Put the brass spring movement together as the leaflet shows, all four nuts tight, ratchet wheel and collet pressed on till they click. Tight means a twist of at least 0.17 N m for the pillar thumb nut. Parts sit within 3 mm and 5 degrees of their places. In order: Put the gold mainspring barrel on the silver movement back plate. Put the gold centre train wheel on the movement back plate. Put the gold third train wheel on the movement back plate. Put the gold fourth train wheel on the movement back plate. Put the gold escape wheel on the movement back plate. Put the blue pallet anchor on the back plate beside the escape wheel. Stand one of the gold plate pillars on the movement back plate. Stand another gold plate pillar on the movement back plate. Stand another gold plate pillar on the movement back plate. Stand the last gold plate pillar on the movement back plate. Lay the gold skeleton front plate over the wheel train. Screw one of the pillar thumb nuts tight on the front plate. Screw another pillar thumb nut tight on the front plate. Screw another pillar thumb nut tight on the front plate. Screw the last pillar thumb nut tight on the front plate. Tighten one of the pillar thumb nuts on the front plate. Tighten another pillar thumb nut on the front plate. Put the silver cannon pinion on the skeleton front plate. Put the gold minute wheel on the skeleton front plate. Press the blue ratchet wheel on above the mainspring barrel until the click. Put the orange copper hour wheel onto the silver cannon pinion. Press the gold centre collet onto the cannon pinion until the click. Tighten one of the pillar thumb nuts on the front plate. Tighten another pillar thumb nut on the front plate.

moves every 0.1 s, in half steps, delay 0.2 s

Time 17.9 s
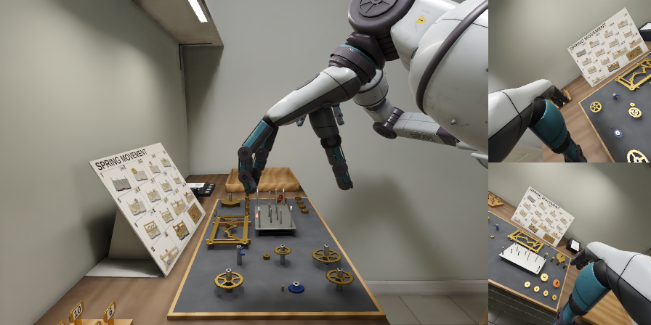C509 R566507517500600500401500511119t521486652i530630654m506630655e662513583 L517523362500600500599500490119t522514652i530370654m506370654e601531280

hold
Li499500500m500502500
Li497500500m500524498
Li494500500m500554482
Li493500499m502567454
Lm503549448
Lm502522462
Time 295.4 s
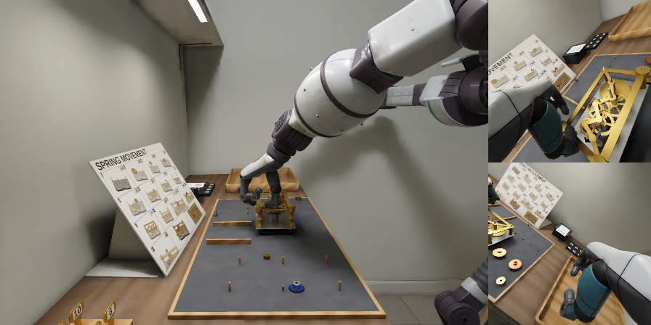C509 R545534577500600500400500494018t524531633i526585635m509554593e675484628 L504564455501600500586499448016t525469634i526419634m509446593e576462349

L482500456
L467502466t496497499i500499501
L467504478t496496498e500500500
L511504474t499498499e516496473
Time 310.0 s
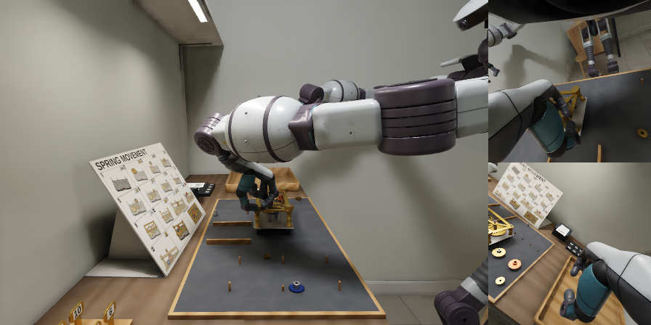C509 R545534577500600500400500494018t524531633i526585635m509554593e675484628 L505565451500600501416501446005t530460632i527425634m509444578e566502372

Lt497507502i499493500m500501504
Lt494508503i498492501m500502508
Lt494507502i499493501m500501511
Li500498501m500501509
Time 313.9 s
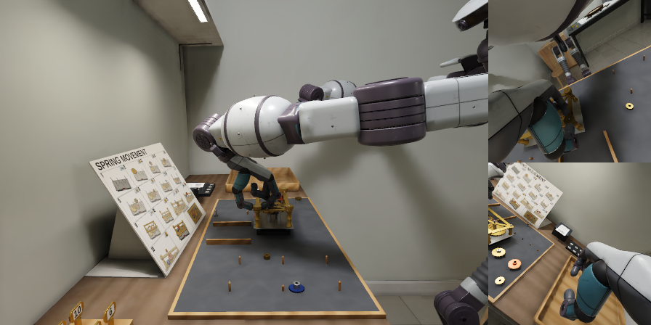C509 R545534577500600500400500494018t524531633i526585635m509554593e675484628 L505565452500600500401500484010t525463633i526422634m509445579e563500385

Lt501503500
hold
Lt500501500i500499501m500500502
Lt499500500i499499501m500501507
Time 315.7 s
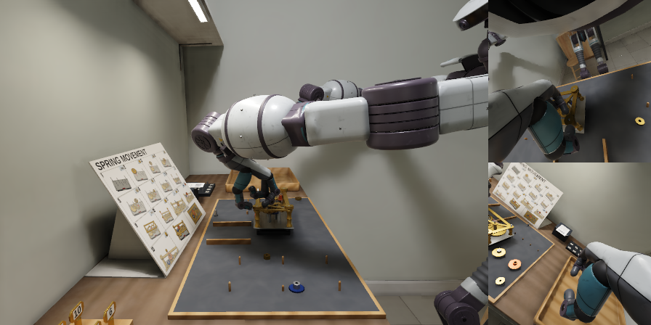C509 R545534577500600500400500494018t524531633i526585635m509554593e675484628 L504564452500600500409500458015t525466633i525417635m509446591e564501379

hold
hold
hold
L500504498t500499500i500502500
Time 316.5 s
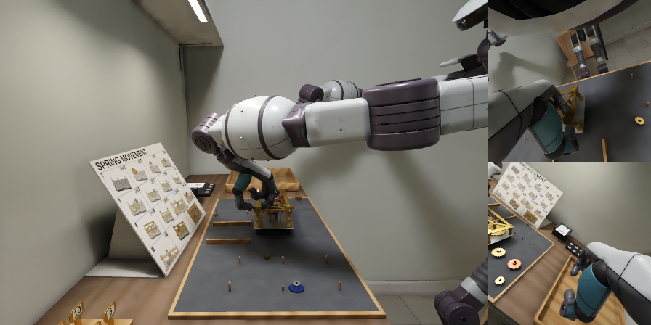C509 R545534577500600500400500494018t524531633i526585635m509554593e675484628 L504565452500600500409500458010t524464633i526421635m509445593e564501378

Lt501495497i501507496m500501498
Lt502486494i503514493m500501496
Lt503480491i504519490
Lt502482492m500500496
Lt502481492i502520490m500500496
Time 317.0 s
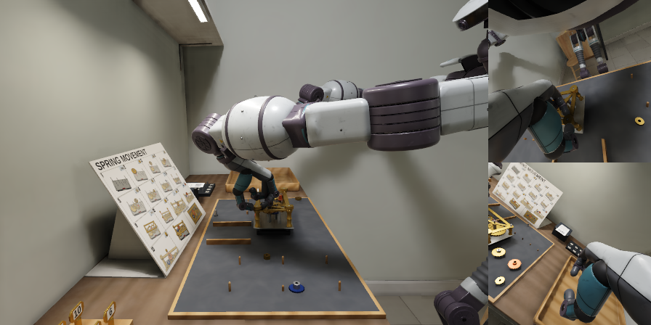C509 R545534577500600500400500494018t524531633i526585635m509554593e675484628 L504565452500600500409500458007t524462632i527423634m509446590e564501378

Lm500500496
Lt502483493i502518491m500500496
L500502500500502500500t503482492i504519491m500500496
L500502500500522500500m500500496
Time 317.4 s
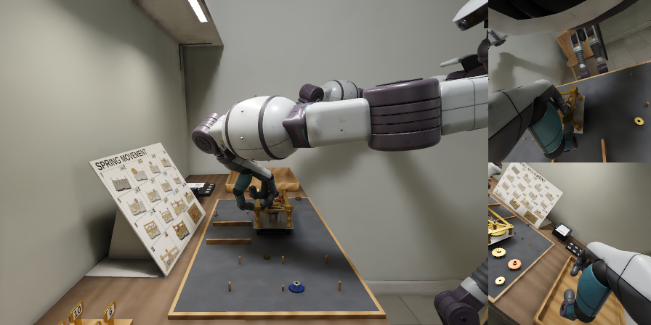C509 R545534577500600500400500494018t524531633i526585635m509554593e675484628 L504565452500600500409500458006t524461632i526423635m509446585e564501378

L500502500500544500500m500500496e490488542
L502502502500554500500t503481492i501519490m500499497
L502500502500554500500
L500502502500534500500
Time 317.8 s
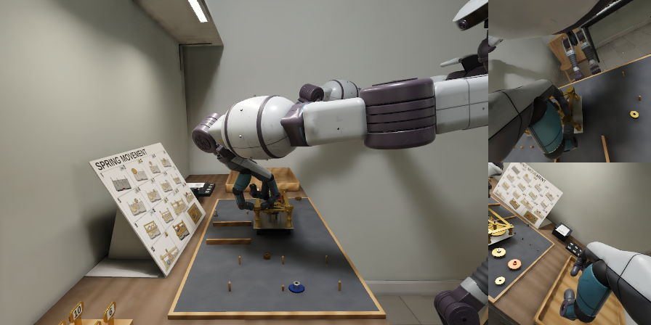C509 R545534577500600500400500494018t524531633i526585635m509554593e675484628 L504565452500600500402500478006t525461632i529424635m509446580e563499384

L500502502
hold
hold
Lt500486494i503515493
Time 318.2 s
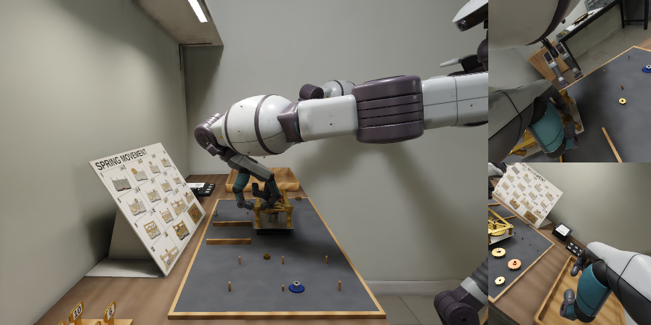C509 R545534577500600500400500494018t524531633i526585635m509554593e675484628 L505565452500600501400500497006t527461632i526424635m509445579e562499387

Lt500495498i501506498
L500502500500502498500t500501500i500501500
Li500499500
L500502500500502500500t499500500
Lt499500500
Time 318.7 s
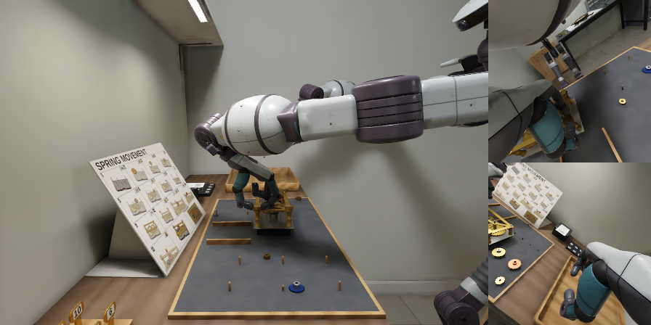C509 R545534577500600500400500494018t524531633i526585635m509554593e675484628 L505565452500600500400500498009t527463633i526423636m509445579e562499388

L500502500t500503500i500498499
Lt500505501i499496499
Li499496499
Lt500501499
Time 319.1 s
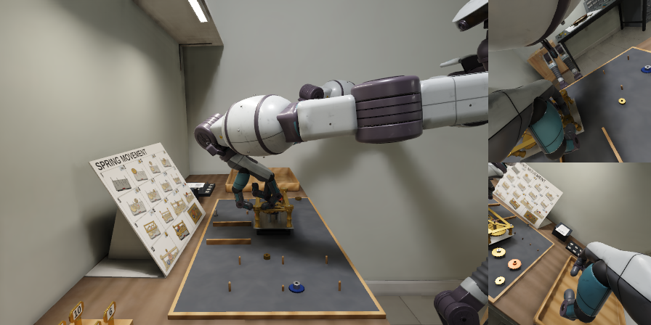C509 R545534577500600500400500494018t524531633i526585635m509554593e675484628 L505565452500600500400500498013t527466633i526420635m509445579e562499388

Lt500498499i500498501
Li500500501
hold
Li500501500
Li500501500
hold
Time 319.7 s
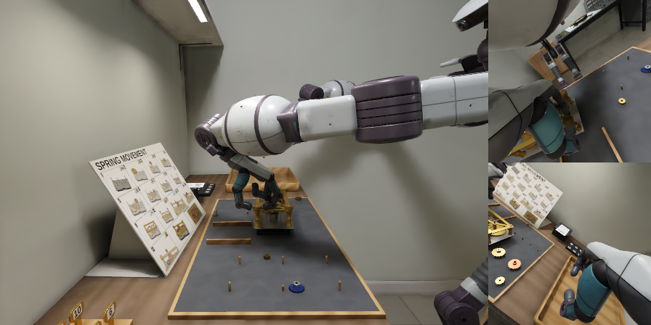C509 R545534577500600500400500494018t524531633i526585635m509554593e675484628 L505565452500600500400500499013t527466633i526418635m509445579e562499388

hold
R500486500t500498500i499502500 L500488500t499503500i499497500m500501505e500486498
R499472496500502500500 L500470498500498500500t498503501i499496501m500500507e495468497
R502476484500514500500i500502500 L501446492500494500500m500500507e501450482
R506496471500528500500 L506434483500486500500m500500508e503454465
R507518461500536500500 L508448469500476500500t499501500m500500507e508472444
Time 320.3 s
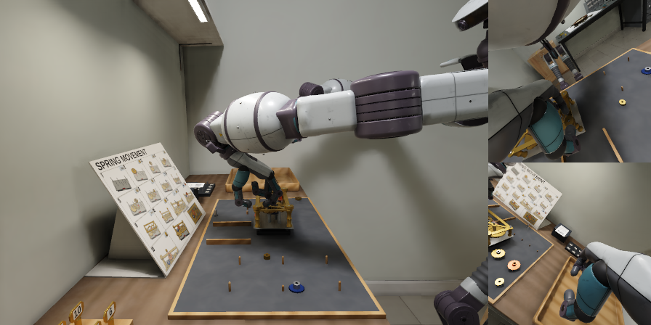C509 R544531577500600500400500496020t524529633i525587635m509554593e674483628 L505561452500600500400500497017t526468633i525416635m509446585e562493386

R506536457502538500500e465484497 L514476456500468500500e512494428
R504544457502538500500 L513488450502462500500e520500414
R504542457500538500500 L513488450502462498500e523498418
R506546457500538498500 L513490452502462498500e525500422
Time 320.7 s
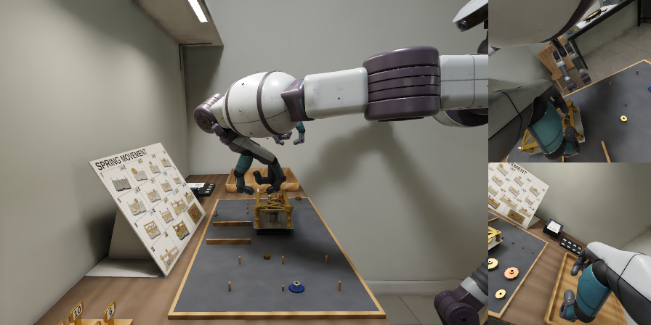C509 R546536569500600500403500523021t524529633i525587635m509554593e668480627 L507551445499600499402499478018t525469633i525415636m509445592e565489371

R506544459502538500500 L514490454502462500500e527500421
R506542459502538500500 L513488452502462500500e531498421
R506544457502538498500 L515490451502462498500
R504544457502538498500 L513488452502462500500e538510424
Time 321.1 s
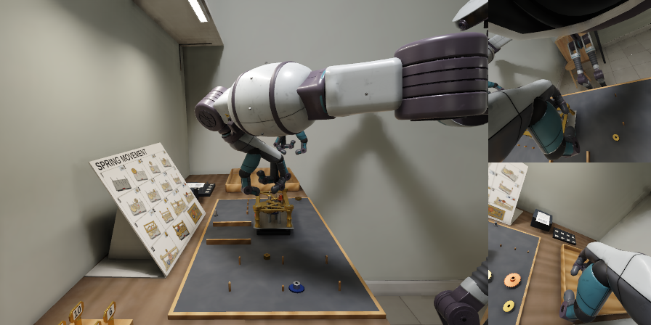C509 R547545560499600500413500549021t524529633i525587635m509554593e655476624 L510549434499600500412499452018t525469633i525415636m509445592e571489355

R506544457502538500500 L513492452502462500500
R506544457500538500500 L513490452502464500500
R506544457500538498500 L515490451502464498500
R506544459502538498500 L515488451500462500500
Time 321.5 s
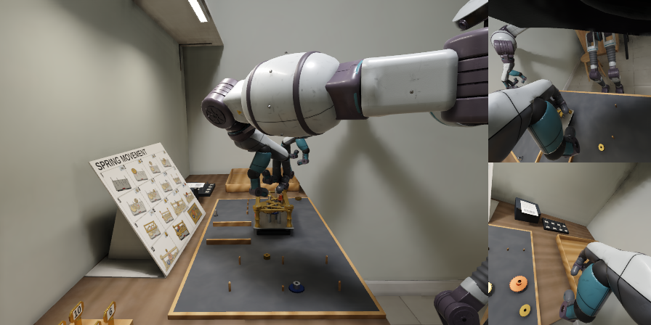C509 R548554550499600500431499572021t524529633i525587635m509554593e637474618 L513547424499600500430499429018t525469633i525415636m509445592e579490339

R504544459502538498500 L513490452500462500500e551492432
R504544457502538498500e416506451 L513488452502464500500e552490436
R506546459500538498500e422510448 L515490451502464500500e554492438
R505556463500532498500 L513488452502462500500
